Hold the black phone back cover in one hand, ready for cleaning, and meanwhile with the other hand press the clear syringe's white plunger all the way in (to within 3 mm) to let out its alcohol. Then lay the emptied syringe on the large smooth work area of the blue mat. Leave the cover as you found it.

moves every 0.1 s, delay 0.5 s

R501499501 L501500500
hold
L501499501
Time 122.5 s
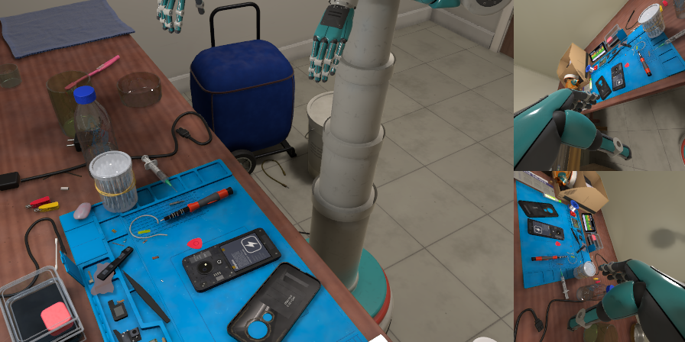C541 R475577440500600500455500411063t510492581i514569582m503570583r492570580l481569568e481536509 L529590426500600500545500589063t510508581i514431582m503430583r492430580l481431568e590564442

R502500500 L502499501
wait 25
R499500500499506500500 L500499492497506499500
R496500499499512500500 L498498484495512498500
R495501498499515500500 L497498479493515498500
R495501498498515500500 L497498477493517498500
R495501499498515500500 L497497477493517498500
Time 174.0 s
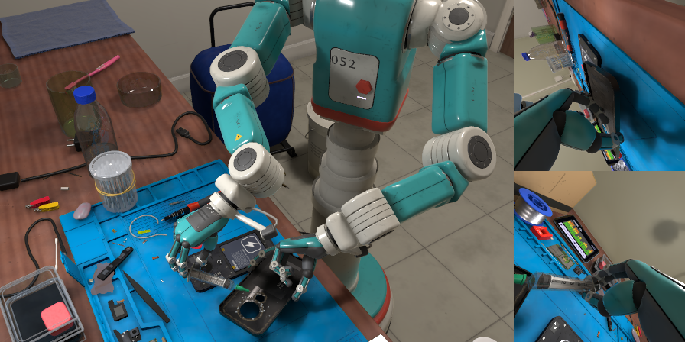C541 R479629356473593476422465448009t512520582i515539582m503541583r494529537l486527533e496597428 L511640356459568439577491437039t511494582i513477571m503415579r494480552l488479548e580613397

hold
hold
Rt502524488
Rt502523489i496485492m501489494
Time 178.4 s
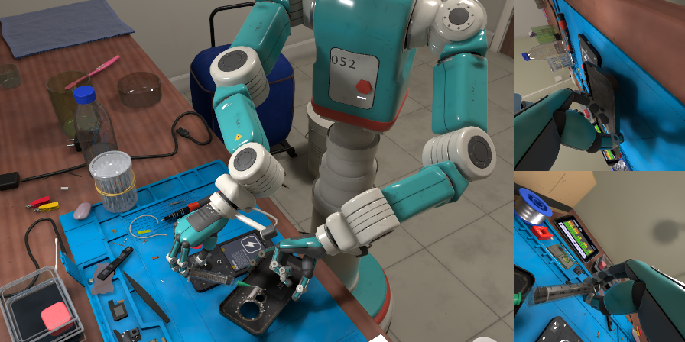C541 R479629356473593476422465448009t510520582i516538582m503541583r493528537l485527534e496597428 L511640356459568439577491437039t511494582i513477571m503415579r494480552l488479548e580613397

hold
hold
hold
hold
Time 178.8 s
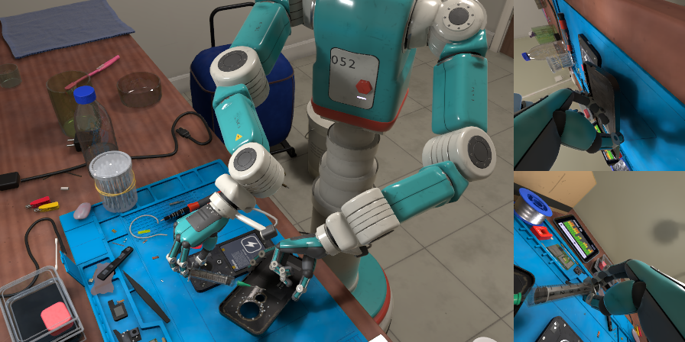C541 R479629356473593476422465448009t510520582i516538582m503541583r493528537l485527534e496597428 L511640356459568439577491437039t511494582i513477571m503415579r494480552l488479548e580613397

hold
hold
hold
hold
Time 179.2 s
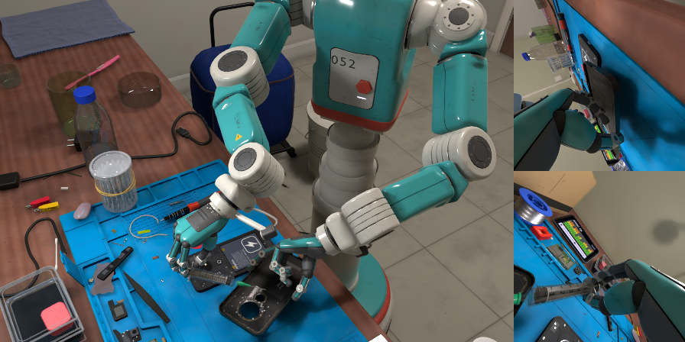C541 R479629356473593476422465448009t510520582i516538582m503541583r493528537l485527534e496597428 L511640356459568439577491437039t511494582i513477571m503415579r494480552l488479548e580613397

hold
hold
hold
hold
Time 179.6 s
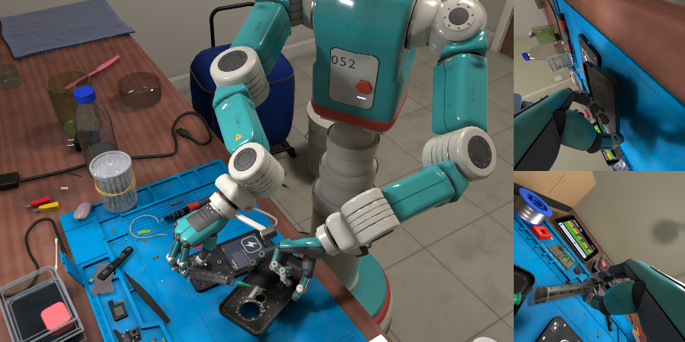C541 R479629356473593476422465448009t510520582i516538582m503541583r493528537l485527534e496597428 L511640356459568439577491437039t511494582i513477571m503415579r494480552l488479548e580613397

hold
hold
hold
hold
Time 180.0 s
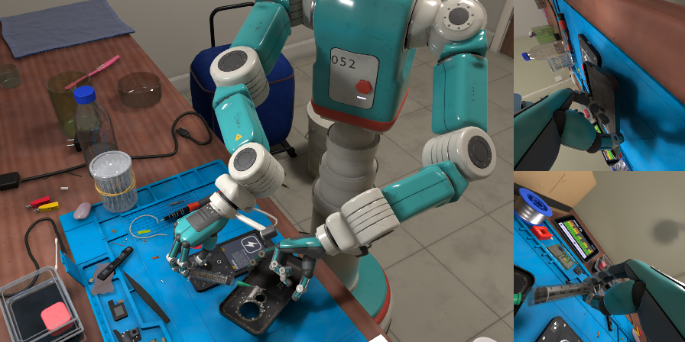C541 R479629356473593476422465448009t510520582i516538582m503541583r493528537l485527534e496597428 L511640356459568439577491437039t511494582i513477571m503415579r494480552l488479548e580613397

hold
hold
hold
hold
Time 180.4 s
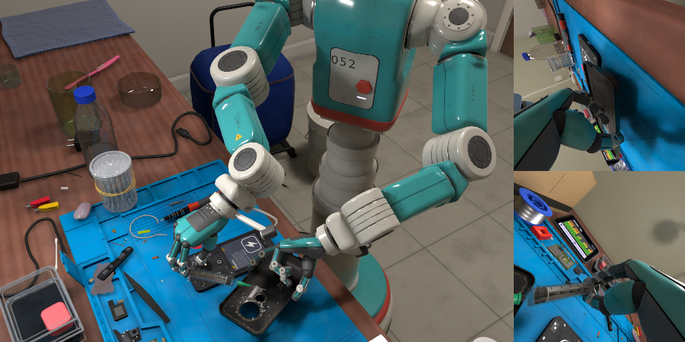C541 R479629356473593476422465448009t510520582i516538582m503541583r493528537l485527534e496597428 L511640356459568439577491437039t511494582i513477571m503415579r494480552l488479548e580613397

hold
hold
hold
hold
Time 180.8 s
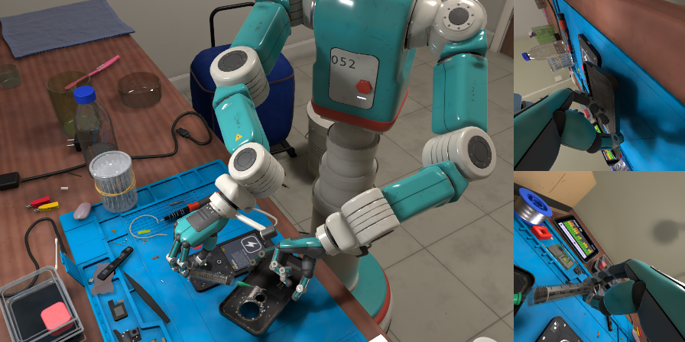C541 R479629356473593476422465448009t510520582i516538582m503541583r493528537l485527534e496597428 L511640356459568439577491437039t511494582i513477571m503415579r494480552l488479548e580613397

hold
hold
hold
hold
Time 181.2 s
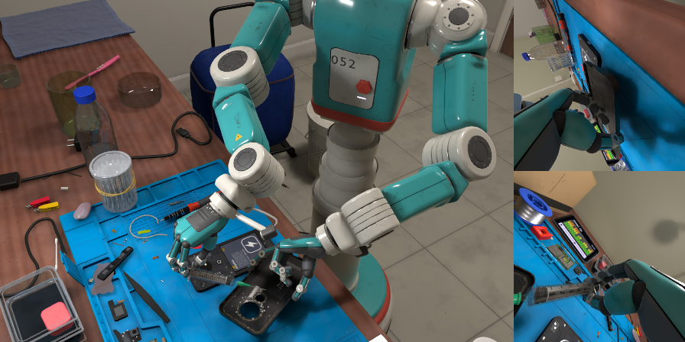C541 R479629356473593476422465448009t510520582i516538582m503541583r493528537l485527534e496597428 L511640356459568439577491437039t511494582i513477571m503415579r494480552l488479548e580613397

hold
hold
hold
hold
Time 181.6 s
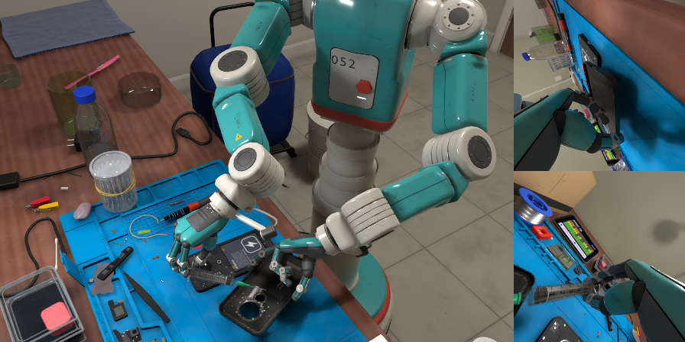C541 R479629356473593476422465448009t510520582i516538582m503541583r493528537l485527534e496597428 L511640356459568439577491437039t511494582i513477571m503415579r494480552l488479548e580613397

hold
hold
hold
hold
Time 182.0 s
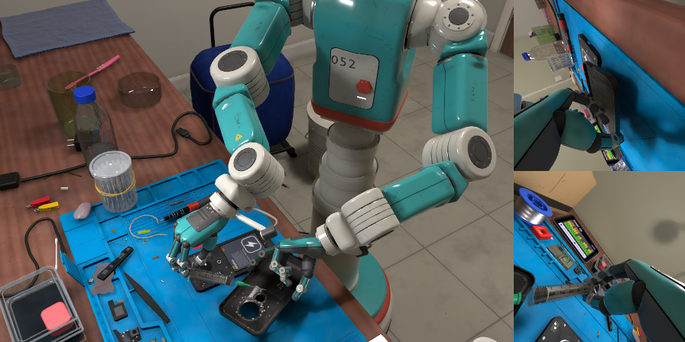C541 R479629356473593476422465448009t510520582i516538582m503541583r493528537l485527534e496597428 L511640356459568439577491437039t511494582i513477571m503415579r494480552l488479548e580613397

hold
hold
hold
hold
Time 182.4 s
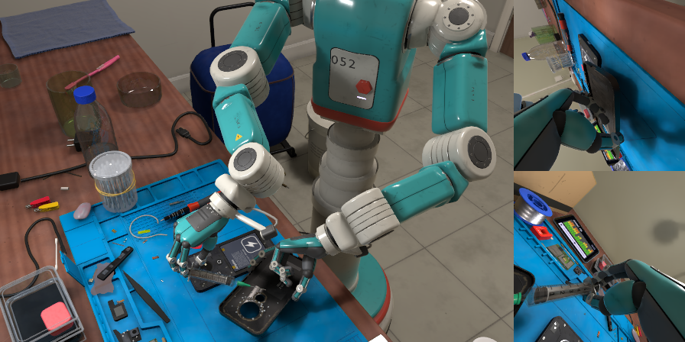C541 R479629356473593476422465448009t510520582i516538582m503541583r493528537l485527534e496597428 L511640356459568439577491437039t511494582i513477571m503415579r494480552l488479548e580613397

hold
hold
hold
hold
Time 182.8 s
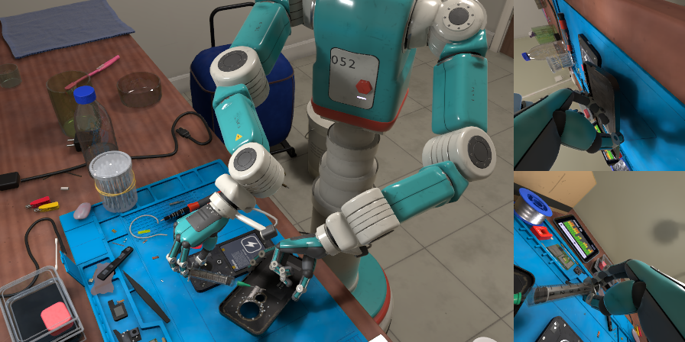C541 R479629356473593476422465448009t510520582i516538582m503541583r493528537l485527534e496597428 L511640356459568439577491437039t511494582i513477571m503415579r494480552l488479548e580613397

hold
hold
hold
R493496504
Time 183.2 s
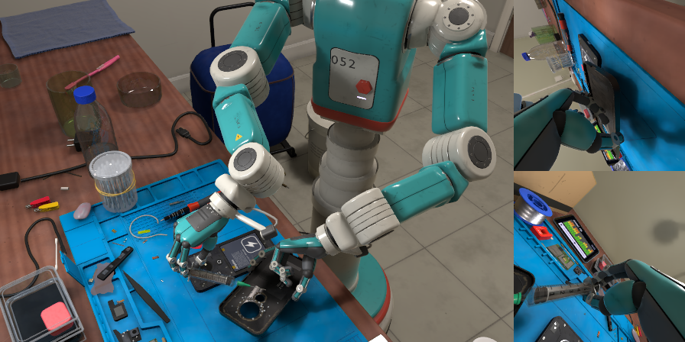C541 R479629356473593476422465448009t510520582i516538582m503541583r493528537l485527534e496597428 L511640356459568439577491437039t511494582i513477571m503415579r494480552l488479548e580613397

R486495506500499500500t504512496i498492497m501495498e491495503
R486497515501495499500t503512497i498493498
R492501526502490499500t503511497
R499505533503486498500m500495498
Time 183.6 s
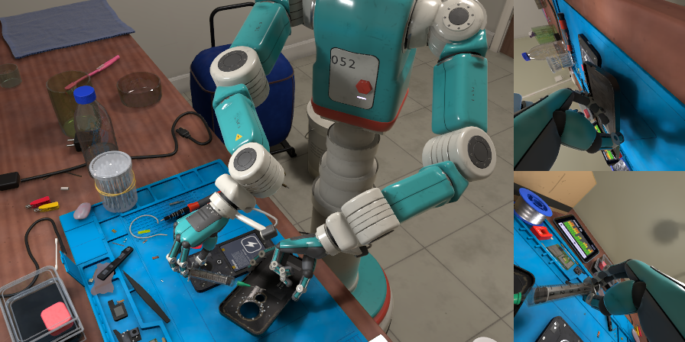C541 R479629356473593476422465448009t510520582i516538582m503541583r493528537l485527534e496597428 L511640356459568439577491437039t511494582i513477571m503415579r494480552l488479548e580613397

R504508536503484498500t502510497i499494497m500496498
R507509536504484498500t502509498i499495498r500500501l501500501
R508509536504484498500t502508498
R508509535504484498500r500500502
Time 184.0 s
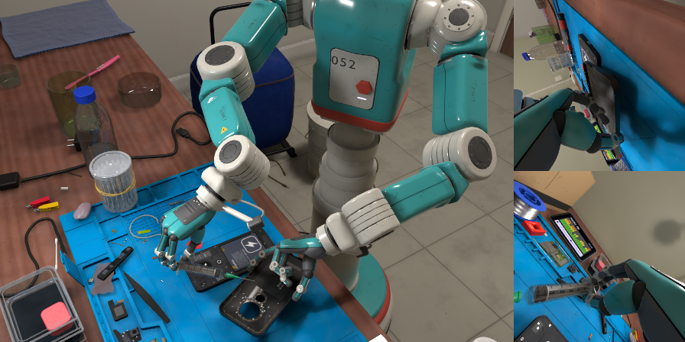C541 R474629361476594476426466442009t510520583i516538583m504541583r493528537l485527534e485597433 L511640356459568439577491437039t511494582i513477571m503415579r494480552l488479548e580613397

R507510535504483498500t502509497i498494498l500500501e483497530
R507511533503484498500e486496529
R506512529503486498500
R505515519502491498500t502510497
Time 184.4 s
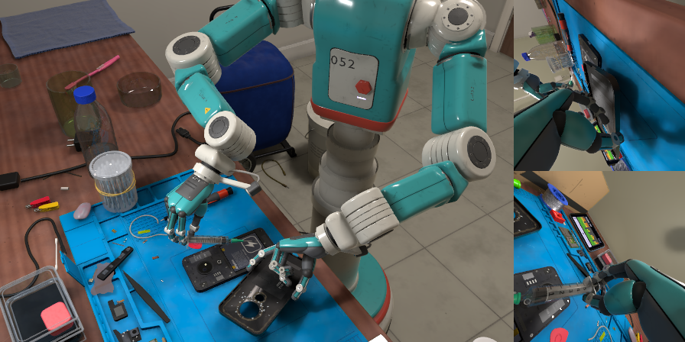C541 R476633375484596476441472425010t510520583i516538583m504541583r493528538l486527534e473599448 L511640356459568439577491437039t511494582i513477571m503415579r494480552l488479548e580613397

R503517509501496499500r500500499
R501515503
R501510501t503510497i499493497m500495498
R501505501
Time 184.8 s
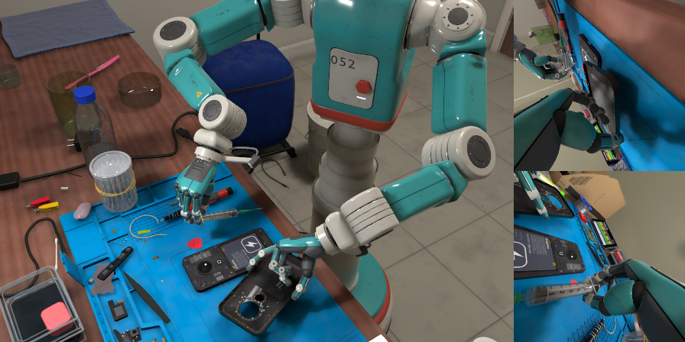C541 R479638390493597479460478411010t510520582i516538583m504541583r493528539l486527535e467598461 L511640356459568439577491437039t511494582i513477571m503415579r494480552l488479548e580613397

hold
hold
hold
hold
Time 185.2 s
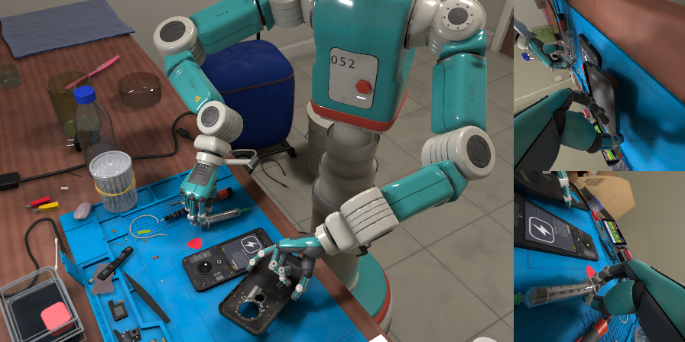C541 R479644391494598479462478410009t510520582i516538583m504541583r493528538l486527535e467600463 L511640356459568439577491437039t511494582i513477571m503415579r494480552l488479548e580613397

R501499500
R502499499
R502499498
hold
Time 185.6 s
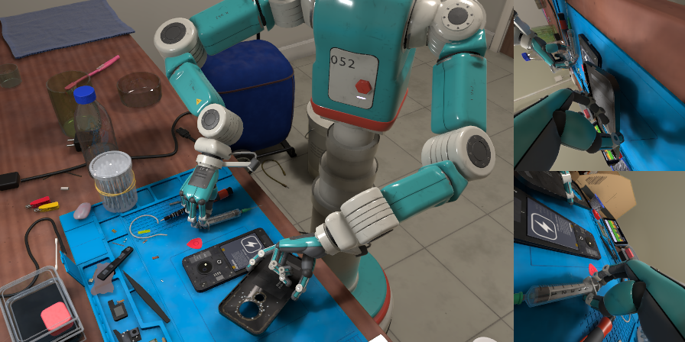C541 R479644391494598479462478410009t510520582i516538582m504541583r493528538l486527535e467601463 L511640356459568439577491437039t511494582i513477571m503415579r494480552l488479548e580613397

hold
hold
hold
hold
